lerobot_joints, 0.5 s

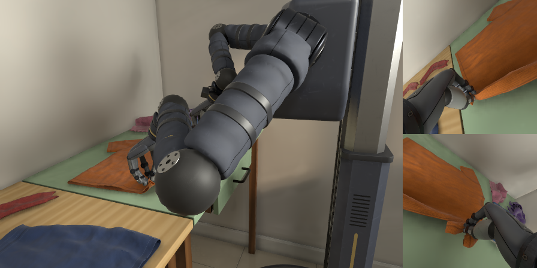R joints 97 26 -123 137 45 -88 135, 376 -98 875, -4 2 -100, 97 -26 -5, 0, tips 18 42 125, 23 53 127, 8 51 126, -12 47 122, -27 49 109. L joints 30 53 -54 132 24 -84 64, 428 192 843, -5 0 -100, -100 -1 5, 0, tips 13 -39 124, 22 -50 125, 3 -49 125, -13 -47 122, -28 -49 109. Torso joints 685. Base. Camera 35 823 1201, 33 -89 -31, -94 -34 -4
{"right_j1.pos": 96.6, "right_j2.pos": 25.7, "right_j3.pos": -122.8, "right_j4.pos": 136.9, "right_j5.pos": 44.9, "right_j6.pos": -88.4, "right_j7.pos": 134.7, "right_grip.pos": 0, "right_thumb_x.pos": 17.6, "right_thumb_y.pos": 41.8, "right_thumb_z.pos": 125.4, "right_index_x.pos": 22.5, "right_index_y.pos": 53.4, "right_index_z.pos": 126.5, "right_middle_x.pos": 8.0, "right_middle_y.pos": 51.2, "right_middle_z.pos": 126.0, "right_ring_x.pos": -12.5, "right_ring_y.pos": 46.6, "right_ring_z.pos": 122.0, "right_little_x.pos": -27.2, "right_little_y.pos": 48.8, "right_little_z.pos": 109.3, "left_j1.pos": 30.2, "left_j2.pos": 52.8, "left_j3.pos": -54.0, "left_j4.pos": 131.6, "left_j5.pos": 24.4, "left_j6.pos": -83.9, "left_j7.pos": 64.4, "left_grip.pos": 0, "left_thumb_x.pos": 13.3, "left_thumb_y.pos": -38.8, "left_thumb_z.pos": 124.1, "left_index_x.pos": 21.8, "left_index_y.pos": -49.6, "left_index_z.pos": 125.4, "left_middle_x.pos": 2.6, "left_middle_y.pos": -49.4, "left_middle_z.pos": 125.0, "left_ring_x.pos": -12.5, "left_ring_y.pos": -47.2, "left_ring_z.pos": 122.0, "left_little_x.pos": -27.8, "left_little_y.pos": -48.9, "left_little_z.pos": 109.3, "t1.pos": 684.5, "forward.pos": 0.0, "left.pos": 0.0, "turn_left.pos": 0.0}

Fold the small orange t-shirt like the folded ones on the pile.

{"right_j1.pos": 99.4, "right_j2.pos": 29.1, "right_j3.pos": -121.6, "right_j4.pos": 133.7, "right_j5.pos": 49.4, "right_j6.pos": -80.9, "right_j7.pos": 124.4, "right_grip.pos": 0, "right_thumb_x.pos": 21.6, "right_thumb_y.pos": 86.3, "right_thumb_z.pos": 99.3, "right_index_x.pos": 19.0, "right_index_y.pos": 26.8, "right_index_z.pos": 112.8, "right_middle_x.pos": 4.7, "right_middle_y.pos": 38.4, "right_middle_z.pos": 118.9, "right_ring_x.pos": -12.5, "right_ring_y.pos": 46.6, "right_ring_z.pos": 122.0, "right_little_x.pos": -27.1, "right_little_y.pos": 48.8, "right_little_z.pos": 109.3, "left_j1.pos": 33.0, "left_j2.pos": 51.3, "left_j3.pos": -53.0, "left_j4.pos": 128.6, "left_j5.pos": 30.7, "left_j6.pos": -86.1, "left_j7.pos": 61.9, "left_grip.pos": 0, "left_thumb_x.pos": 20.8, "left_thumb_y.pos": -80.2, "left_thumb_z.pos": 99.1, "left_index_x.pos": 17.9, "left_index_y.pos": -25.5, "left_index_z.pos": 112.4, "left_middle_x.pos": 5.2, "left_middle_y.pos": -38.0, "left_middle_z.pos": 118.2, "left_ring_x.pos": -12.5, "left_ring_y.pos": -47.8, "left_ring_z.pos": 121.9, "left_little_x.pos": -27.8, "left_little_y.pos": -48.9, "left_little_z.pos": 109.3, "t1.pos": 684.6, "forward.pos": 0.0, "left.pos": 0.0, "turn_left.pos": 0.0}
